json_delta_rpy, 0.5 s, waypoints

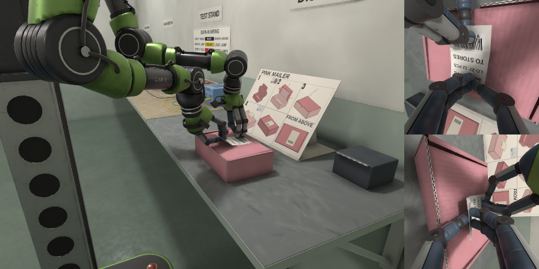R 384 -73 101, 76 14 -64, 65 -1 76, 0, tips 0 -9 146, 12 3 144, -12 3 144. L 463 -56 91, 0 -41 -91, 1 91 -41, 0, tips 0 3 144, 12 -6 146, -12 -5 146. Base. Camera 4 -766 403, 39 85 -35, 91 -42 -2

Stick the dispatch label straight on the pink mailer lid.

{"right": {"position": {"x": -0.1, "y": 0.3, "z": -0.1}, "rotation": {"roll": 0.1, "pitch": 0.0, "yaw": 0.0}, "grip": 0.03, "thumb": {"thumb_x": 0.0, "thumb_y": -5.5, "thumb_z": 0.5}, "index": {"index_x": 0.0, "index_y": 4.7, "index_z": 0.4}, "middle": {"middle_x": 0.0, "middle_y": 4.7, "middle_z": 0.4}}, "left": {"position": {"x": -0.9, "y": 0.6, "z": -7.6}, "thumb": {"thumb_x": 0.0, "thumb_y": -15.6, "thumb_z": -9.1}, "index": {"index_x": 0.0, "index_y": 13.6, "index_z": -7.1}, "middle": {"middle_x": 0.0, "middle_y": 13.3, "middle_z": -6.9}}, "base": {"forward": 0.0, "left": 0.1, "turn_left": 0.0}}
